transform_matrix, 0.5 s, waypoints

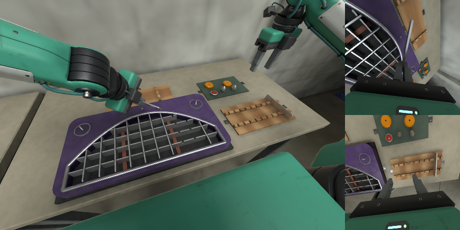R 451 -466 1096, 0 0 -100, 1 -100 0, 56. L 470 -11 1029, 40 -38 -84, 61 -57 55, 3. Base. Head -17 50. Camera 127 -24 1342, 61 -19 -77, -29 -96 0
right matrix: 1.000 0.006 -0.002 0.451 0.006 -1.000 0.003 -0.466 -0.002 -0.003 -1.000 1.096; gripper: 0.056
left matrix: 0.686 0.610 0.397 0.470 0.728 -0.574 -0.376 -0.011 -0.001 0.547 -0.837 1.029; gripper: 0.003
base: 0.000 0.000 0.000
head: -0.296 0.874

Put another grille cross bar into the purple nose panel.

right matrix: 1.000 0.006 -0.002 0.451 0.006 -1.000 0.004 -0.466 -0.002 -0.004 -1.000 1.096
left matrix: 0.433 0.791 0.433 0.463 0.902 -0.381 -0.205 -0.026 0.003 0.479 -0.878 1.021; gripper: 0.000
